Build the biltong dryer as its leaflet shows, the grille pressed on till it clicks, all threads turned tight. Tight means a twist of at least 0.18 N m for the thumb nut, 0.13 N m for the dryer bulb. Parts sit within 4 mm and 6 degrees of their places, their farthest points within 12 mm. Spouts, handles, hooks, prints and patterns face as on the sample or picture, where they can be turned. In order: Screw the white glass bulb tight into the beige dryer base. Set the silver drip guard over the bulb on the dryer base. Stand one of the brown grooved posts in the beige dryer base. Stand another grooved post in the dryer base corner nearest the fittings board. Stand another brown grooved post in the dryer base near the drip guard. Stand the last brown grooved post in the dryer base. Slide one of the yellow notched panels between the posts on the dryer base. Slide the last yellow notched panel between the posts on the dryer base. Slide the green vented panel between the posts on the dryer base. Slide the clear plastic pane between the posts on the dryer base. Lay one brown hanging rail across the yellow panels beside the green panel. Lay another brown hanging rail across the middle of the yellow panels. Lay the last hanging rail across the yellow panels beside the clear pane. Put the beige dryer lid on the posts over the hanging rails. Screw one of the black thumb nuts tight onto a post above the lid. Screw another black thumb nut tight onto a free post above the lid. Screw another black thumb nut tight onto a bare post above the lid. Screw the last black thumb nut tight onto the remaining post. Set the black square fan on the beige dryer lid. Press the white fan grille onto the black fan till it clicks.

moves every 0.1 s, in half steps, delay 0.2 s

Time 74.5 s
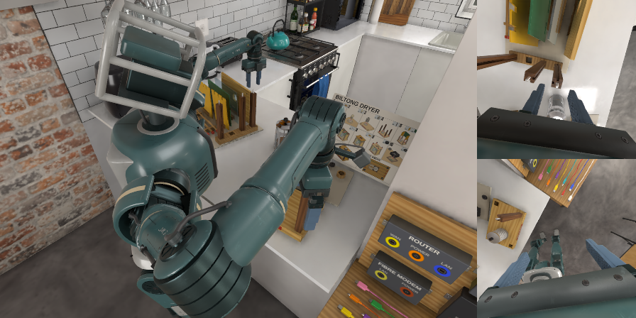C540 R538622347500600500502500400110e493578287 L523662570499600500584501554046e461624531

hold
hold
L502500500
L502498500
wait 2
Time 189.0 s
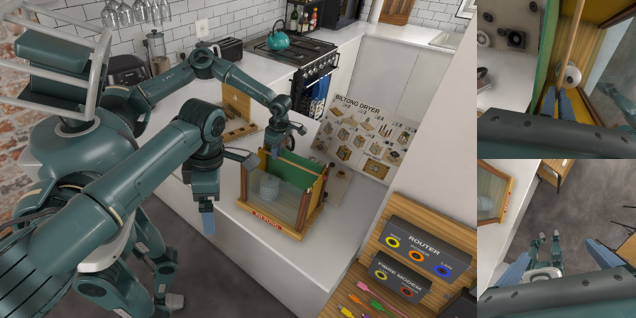C540 R489622345500600500502500400110e444578286 L538677451501600500439500421008e474599484

hold
L500500500
hold
hold
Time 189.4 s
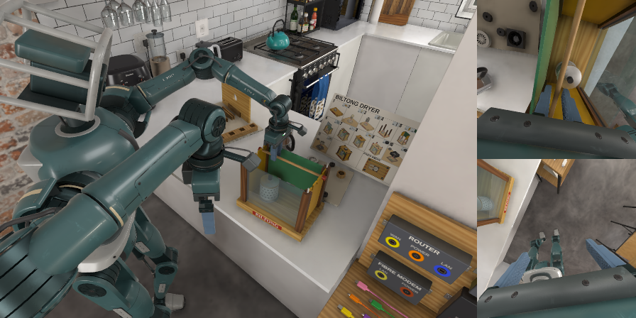C540 R489622345500600500502500400110e444578286 L538678452501600500439500421021e474599484

L500468500
L500440500
L497440504500502500500
L490460512500510502500
L473466540498534502500
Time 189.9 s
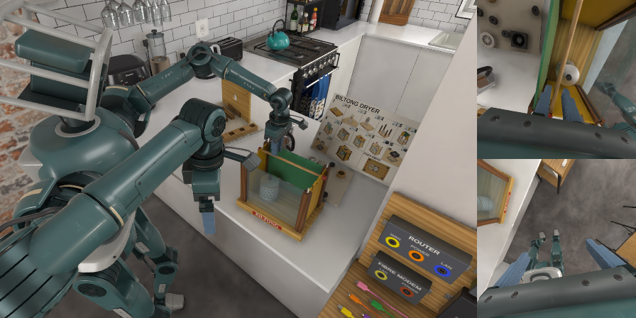C540 R489622345500600500502500400110e444578286 L538669452501600500438500421021e472596485

L453464569497558504500
L437476588497574504500e442508587
L434494594497580504500e437526590
L434512594499580506500e438544586
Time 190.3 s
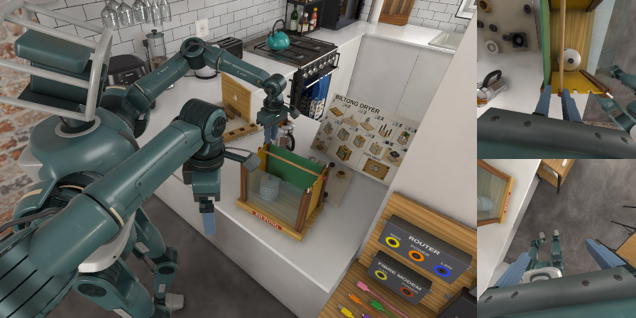C540 R489622345500600500502500400110e444578286 L529662464499600498414498449021e463594497

L436522594499578506500e437546576
L437536592501576506500
L437544590501576504500
L440548587501576504500
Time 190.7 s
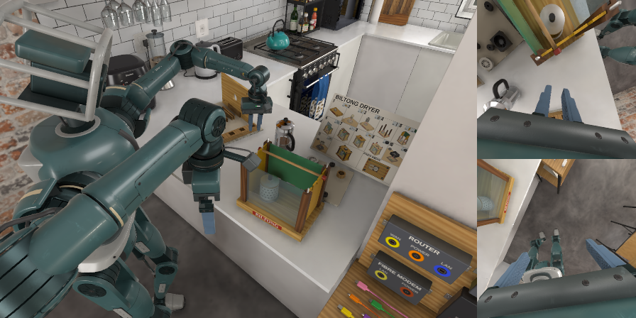C540 R489622345500600500502500400110e444578286 L517665482495600499400495496021e453601511

L439550589503574505500e433550547
L439550589503574505500
L441548589504574503500
L441548589504574503500
